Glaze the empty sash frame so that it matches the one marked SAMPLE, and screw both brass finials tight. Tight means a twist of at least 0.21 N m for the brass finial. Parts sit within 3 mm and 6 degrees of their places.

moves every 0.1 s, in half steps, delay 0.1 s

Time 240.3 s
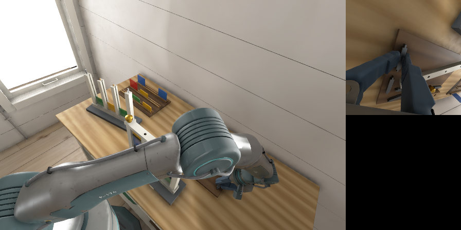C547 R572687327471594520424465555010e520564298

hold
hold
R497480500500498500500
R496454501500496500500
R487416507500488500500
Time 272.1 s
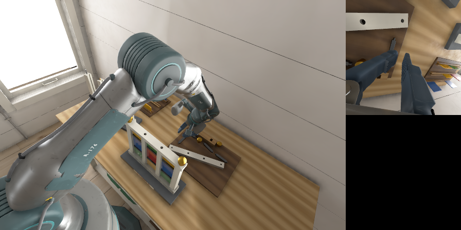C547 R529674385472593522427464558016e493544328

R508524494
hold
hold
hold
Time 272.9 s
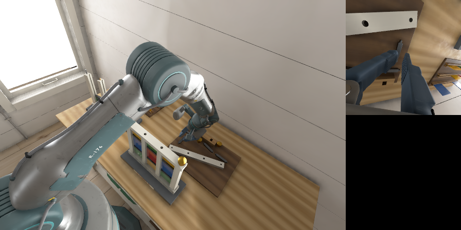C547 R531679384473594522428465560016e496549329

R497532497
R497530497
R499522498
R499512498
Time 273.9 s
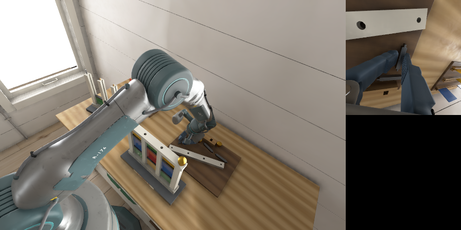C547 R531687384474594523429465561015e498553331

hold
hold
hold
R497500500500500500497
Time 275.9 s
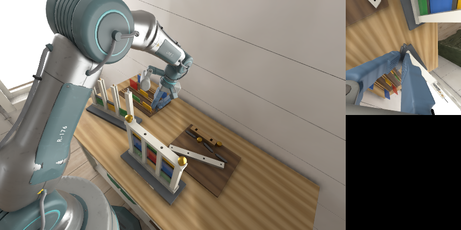C547 R490636395465593493409464480010e468528331

R411408524498446501500
R410412524497444501500
R413426524499440502500
R417448524498434503500
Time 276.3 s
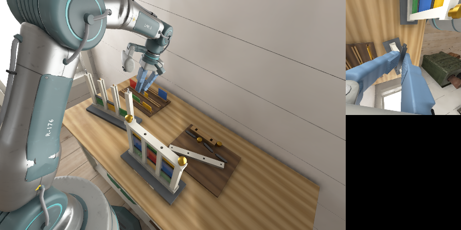C547 R472618400470593479423463447010e456524332

R411482530498438503500
R410514534499448501500
R427534528498464501500
R455532519501476502500
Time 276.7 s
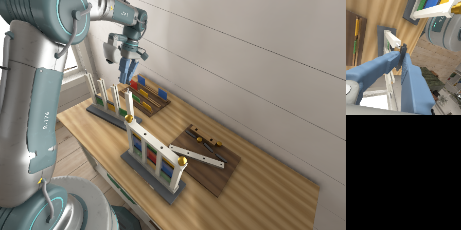C547 R454617407480593468451462422010e446526339

R481520507501488502500
hold
hold
hold
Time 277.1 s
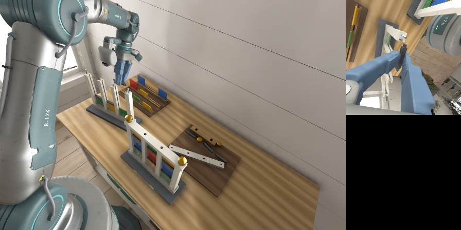C547 R450621409482592466457462418010e443529342

hold
hold
R504498495
hold
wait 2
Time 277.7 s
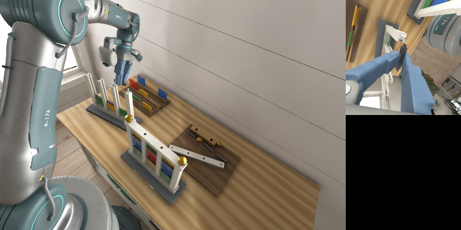C547 R451621409482592466457462418010e443529342

R497510495
R496524493
R496532493501498502500
R497528495
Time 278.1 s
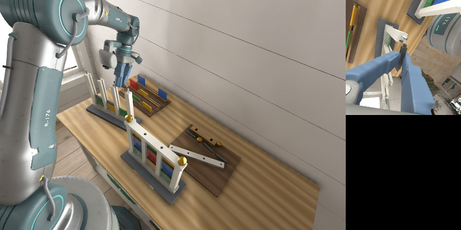C547 R450624408482592466457462418010e443529343

R500522496
R501516497
hold
hold
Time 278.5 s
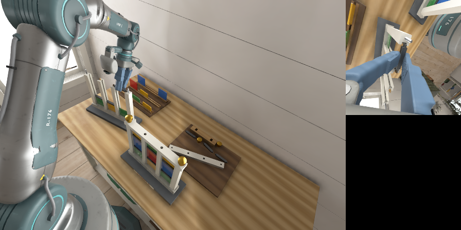C547 R450629408482592466458462418010e444530344

hold
R501514497
R501532497
R501558497
R498574496
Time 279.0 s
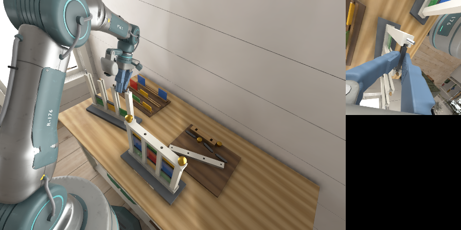C547 R450632408482592466458462418010e444531345

R499586498
R501588497
R500586496
R500578496
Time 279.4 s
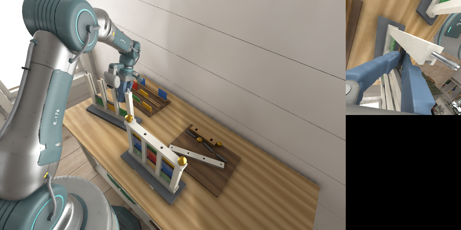C547 R450649408482592466458461418010e445538351

R501560497
R501542497
R499520498
R499504498
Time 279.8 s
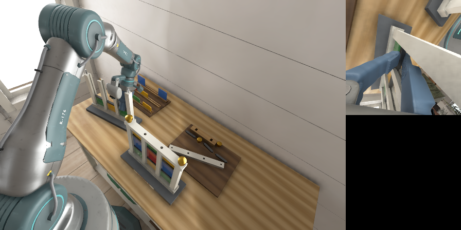C547 R450663408482592466458461418010e446544356

hold
hold
hold
R501496497500500500506
hold
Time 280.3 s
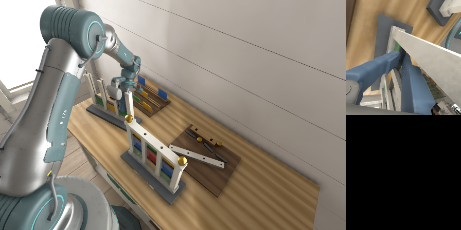C547 R450664408482592466458462418010e446544356

hold
R501498497
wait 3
R501476497
R499450498
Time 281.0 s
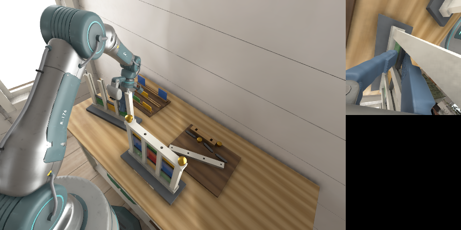C547 R450664408482592466458462418016e446544356

R499414498
R500392496
R500376496
R502374499500502500500
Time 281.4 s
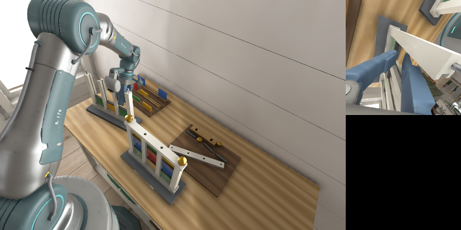C547 R450649408482592467458462418016e445537351

R512380519502502499500
R526390536505504497506
R552422552507506496500
R578458553511508494500
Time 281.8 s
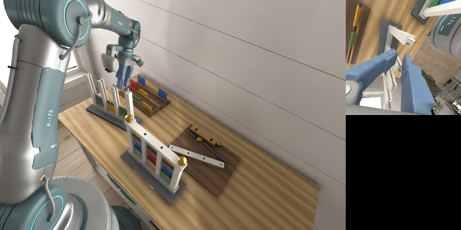C547 R452625412482593469456464417016e444531344

R601506538511508494500
R611536518509508492500
R616554504509506492500
R616556502512506493500
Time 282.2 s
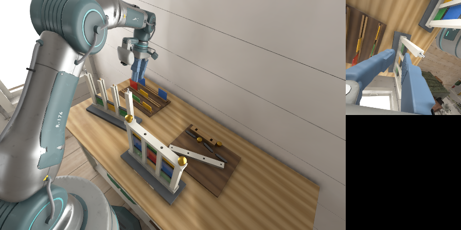C547 R470623420485596476451471418022e452536347

R617556503512506493500
R617556502511508491500
R616556503511508491500
R618556503511508491500
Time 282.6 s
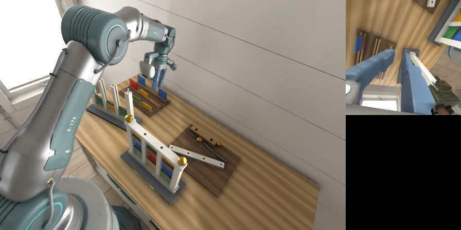C547 R493635421488598483446479418022e463542349

R616558503512506492500
R617558503511506492500
R617556502512506489500
R617556503512508489500
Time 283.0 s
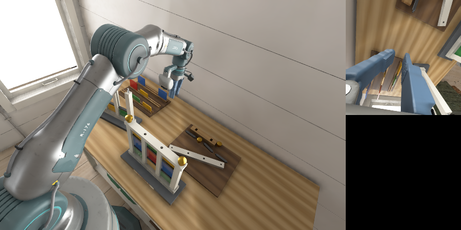C547 R516646422492599491441488420022e474551350

R612556503510508490500
R605552502508506491500
R584542502507504492500
R557528500506504495500
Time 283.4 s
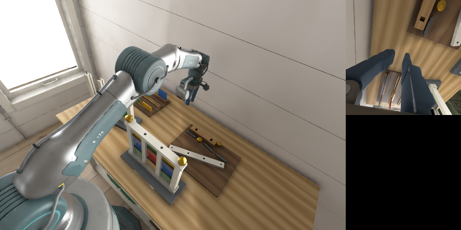C547 R539657423497600497437496423022e486564351

R528514500505502496500
R510504499
hold
hold
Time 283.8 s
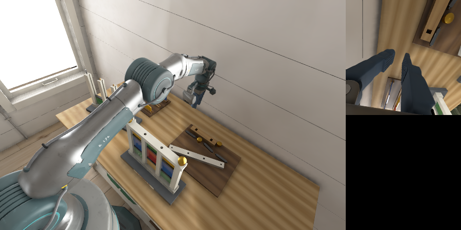C547 R547661423500600500436500423022e489570351

hold
hold
R496498498
hold
hold
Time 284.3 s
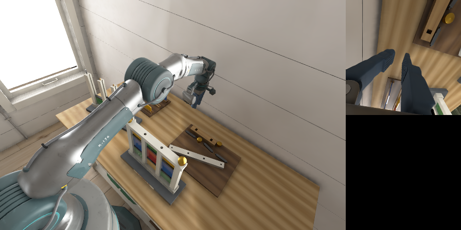C547 R547662423500600500436500423022e489570351

R496496498
hold
hold
B500503500
B501512500
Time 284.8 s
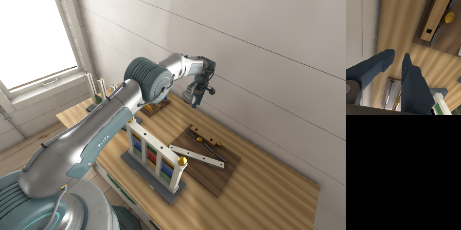C547 R546661423500600500436500423022e489570351

B503526500
B504540500
R494498502 B505551500
B505559500
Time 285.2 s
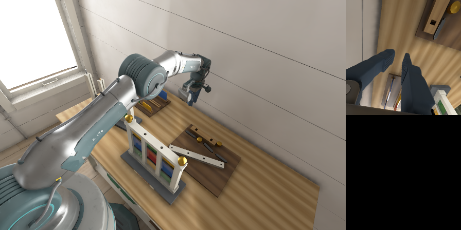C547 R540661429500600500436500423022e482570358

B506565500
B507567500
B507566501
B506560501
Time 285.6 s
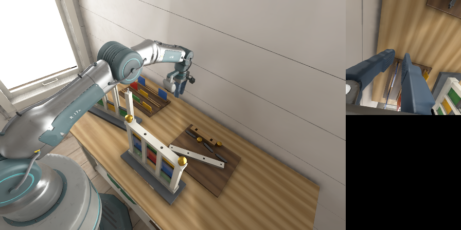C547 R520661446500600500436500423022e463570374

B505552500
B504541500
B502529500
B501514500
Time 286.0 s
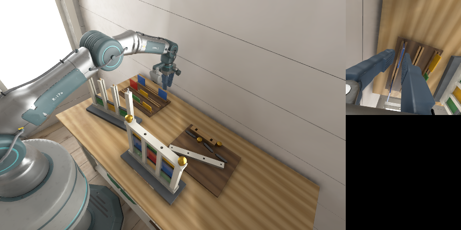C547 R503661460500600500436500423022e446570388

hold
hold
hold
hold
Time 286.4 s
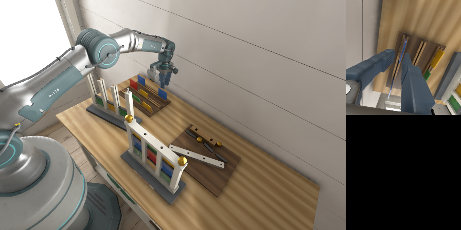C547 R501661462500600500436500423022e443570390

hold
hold
R497512497
R499526496
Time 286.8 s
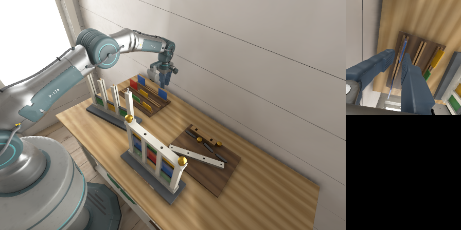C547 R501661462500600500436500423022e443570390

R499542496
R500544497
R499540498
R500530500
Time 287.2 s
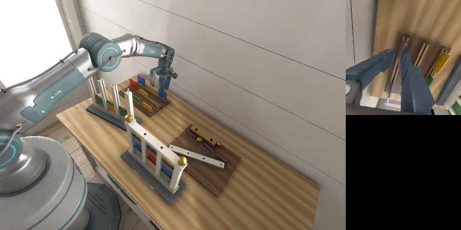C547 R501670462500600500436500423022e444573391

R499516498
R499504498
hold
R497496500500500500484
hold
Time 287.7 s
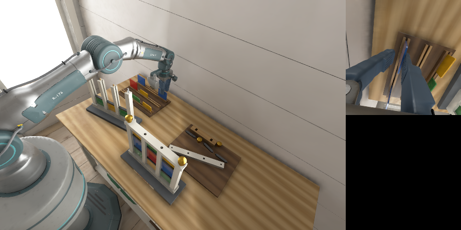C547 R501674462500600500436500423022e445576392

hold
R497498497
hold
hold
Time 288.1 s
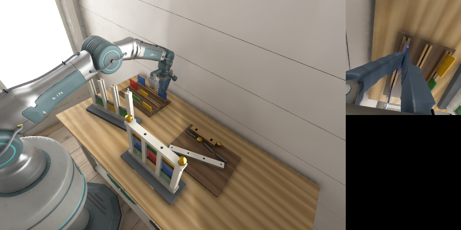C547 R501674462500600500436500423003e445576392

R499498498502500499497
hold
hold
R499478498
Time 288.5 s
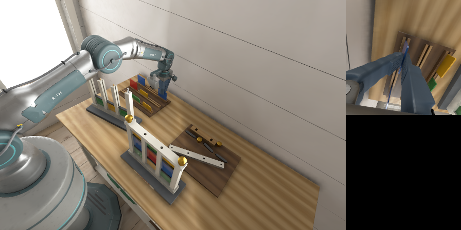C547 R501674462500600500436500423003e445575392

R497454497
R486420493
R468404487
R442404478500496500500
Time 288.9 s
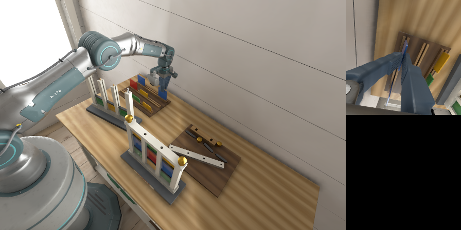C547 R500666461500600500436500423005e443570390

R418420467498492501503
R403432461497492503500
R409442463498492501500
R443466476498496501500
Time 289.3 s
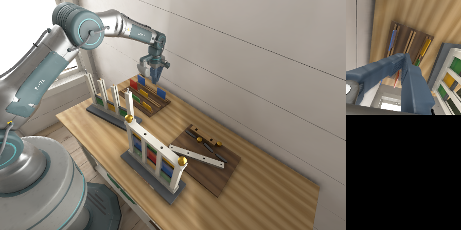C547 R486649456500600500439500421000e433548384

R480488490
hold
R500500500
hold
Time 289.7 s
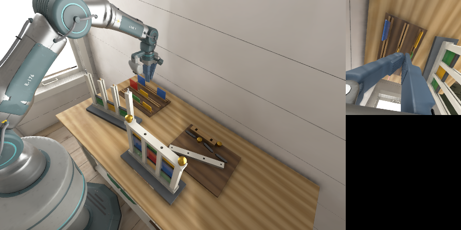C547 R479645453500600500440500420002e429542381

R499498498500500500521
R511506504
R523516510500502500500
R543534520500504500500
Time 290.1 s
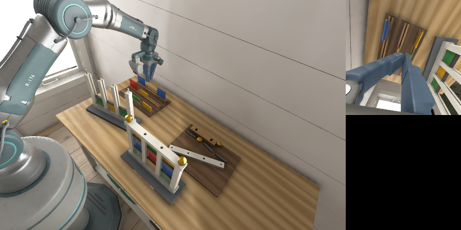C547 R480645454500600500440500420003e430543382

R559544528502504499500
R568554533502504499500
R566550532502504499500
R551540526502504499500
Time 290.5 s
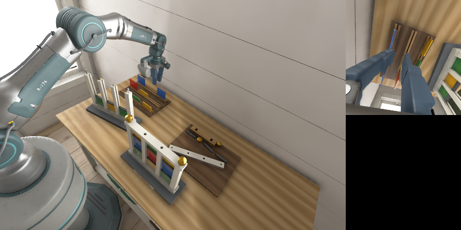C547 R491654459500600500438499422023e437556387

R535526518
R516512507
R506502501
hold
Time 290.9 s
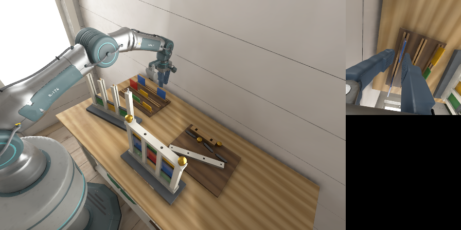C547 R499661463499600500437499423023e442570391

hold
hold
R496514498
R496528498
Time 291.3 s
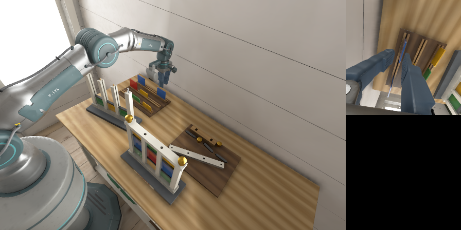C547 R499661463500600500437500423023e442569391

R496544498
R500546500
R499542498
R500532500
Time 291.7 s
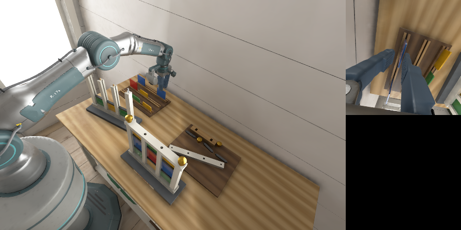C547 R499669463500600500437500423023e443573392

R499516498
R499504498
hold
R499498498500502500484
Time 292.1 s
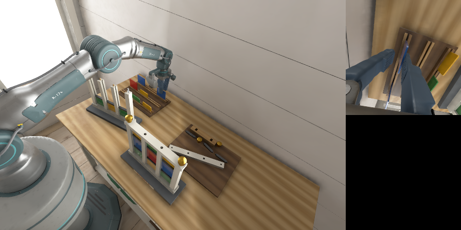C547 R499674464500600500437500423023e444576393

hold
hold
hold
R497496497500500500497
